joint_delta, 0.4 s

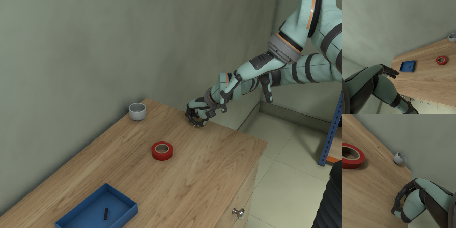R joints 31 56 -20 114 81 -141 139, 472 -381 19, 1 -1 -100, 56 -83 1, 0, tips 15 32 90, 17 42 92, 6 37 55. L joints 122 28 -71 85 119 -115 121, 461 -84 301, 0 0 -100, -100 0 0, 81, tips 13 10 103, 18 -89 104, 3 -90 105. Torso joints 287. Camera 744 478 719, -18 -79 -59, -98 22 0

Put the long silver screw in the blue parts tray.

R561491489502468528395500t501504498i501495497m500501499 L499500500500499500499500
